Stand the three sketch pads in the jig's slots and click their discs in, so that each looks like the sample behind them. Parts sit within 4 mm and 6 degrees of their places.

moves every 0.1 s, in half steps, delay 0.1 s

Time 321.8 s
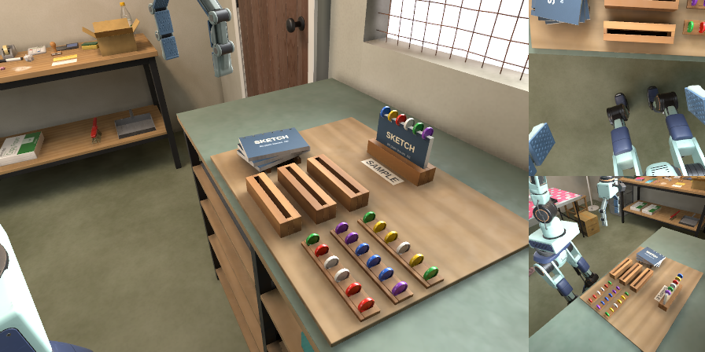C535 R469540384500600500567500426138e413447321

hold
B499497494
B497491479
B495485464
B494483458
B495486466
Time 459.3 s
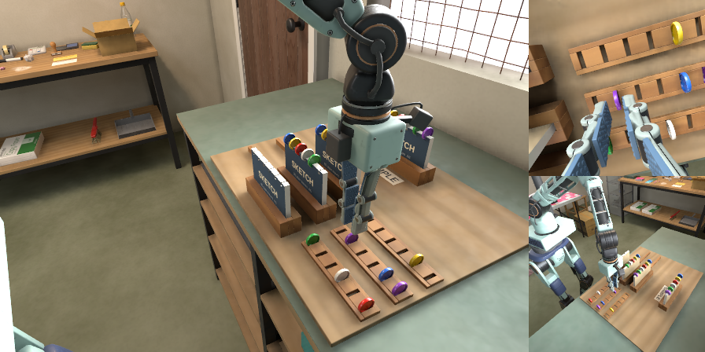C535 R530598357500600500540501408017e457479361

Re502502501
hold
hold
R498520499502498501500
R496538499
R498534499
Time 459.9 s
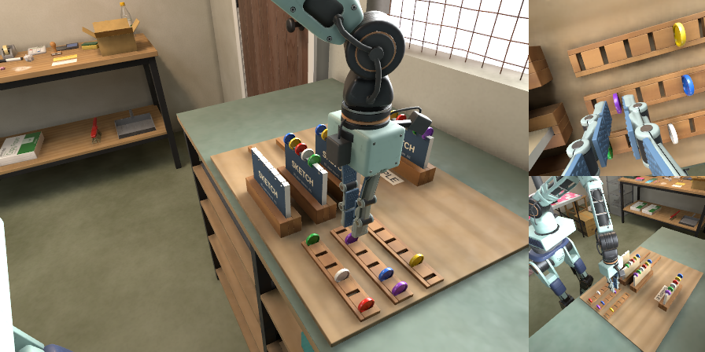C535 R530600356500600501540501408017e458480361

R500514500
hold
hold
R500500500500500500483
hold
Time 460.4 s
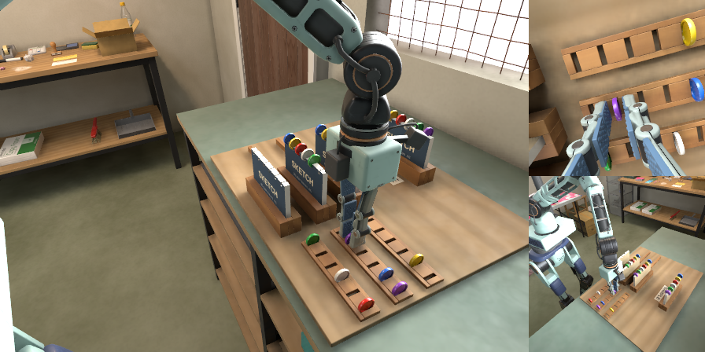C535 R530605356500600501540501409017e460482361

hold
hold
hold
hold
R500496500
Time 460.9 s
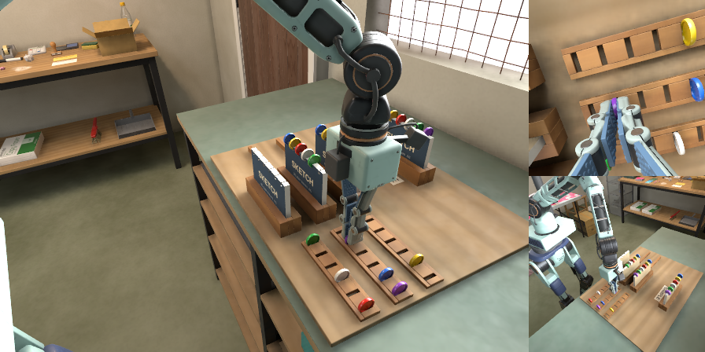C535 R530605356500600501540501409004e460482361

R500474500e486490504
R497448501
R492426512
R486414523
R478410535
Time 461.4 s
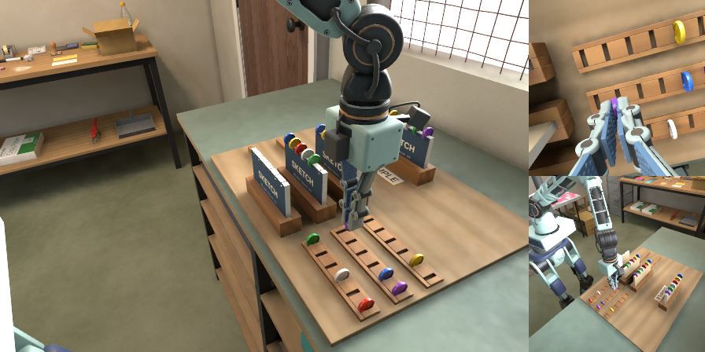C535 R529597357500600501541501409004e456477360

R473418544
R470440557e451478513
R468468563
R474492557
R481506542500500500500
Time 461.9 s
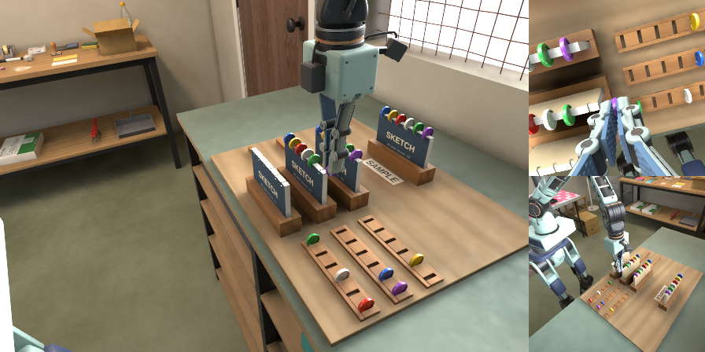C535 R521576370500600501540501409004e443468362

R490508524
R496504511
hold
R500502500
hold
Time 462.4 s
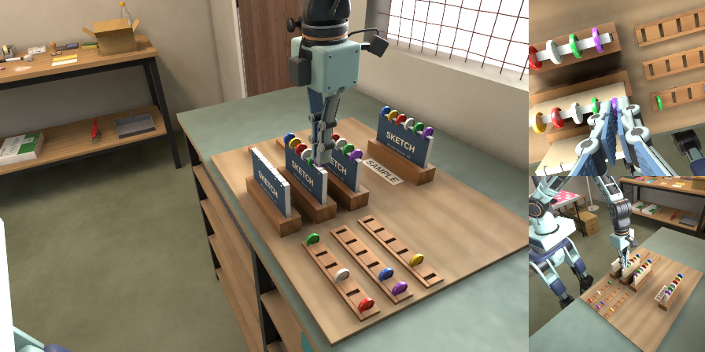C535 R518577377500600501540501409004e441469364

hold
R502506501
R504512501498500499500
R502516501
R500516500
R500516500
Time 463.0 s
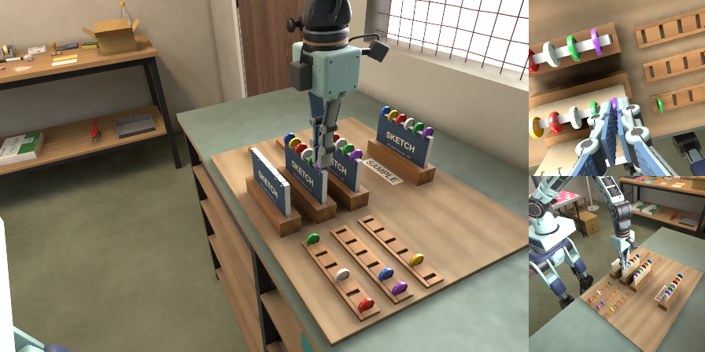C535 R519579377500600500540500409004e441471365

R500514500
hold
hold
R500506500
R500504500500500500510
R500502500500500500507
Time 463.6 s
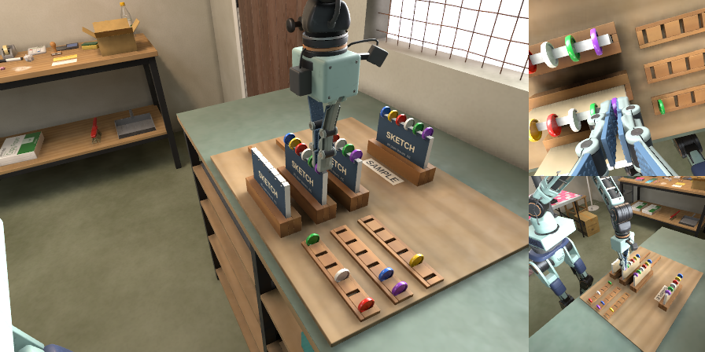C535 R519581377500600500540500409004e442471365

hold
hold
hold
hold
hold
hold
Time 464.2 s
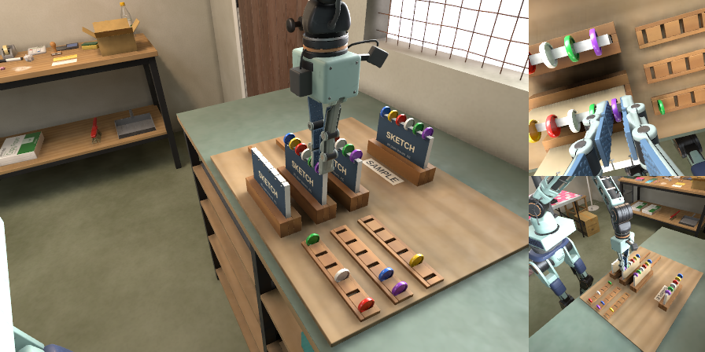C535 R519581377500600500540500408013e442471365

R500496500
R501470498
R504448489
R518462453e506484483
R536496419500500500504
